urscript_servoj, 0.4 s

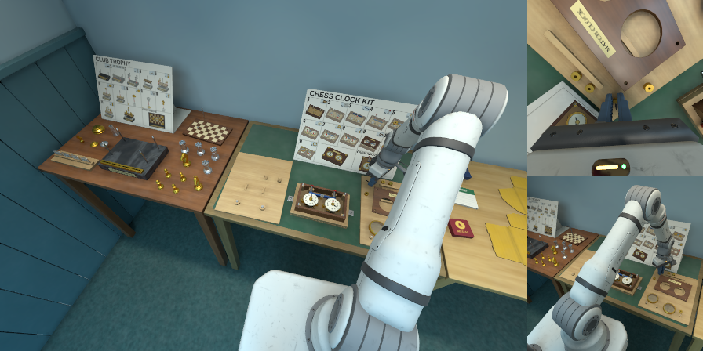R joints 15 52 94 0 35 -65, 619 -150 21, 0 0 -100, -77 64 0, 9. Torso joints 520. Base. Camera -3 166 764, 60 13 -79, 21 -98 0
servoj([0.2611, 0.9036, 1.6323, -0.0048, 0.6077, -1.1383])
rq_move(235)
set_torso([0.520])
set_base([0.000, 0.000, 0.0000])

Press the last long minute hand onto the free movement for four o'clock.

servoj([0.2448, 0.7826, 1.7104, -0.0048, 0.6494, -1.0783])
rq_move(255)
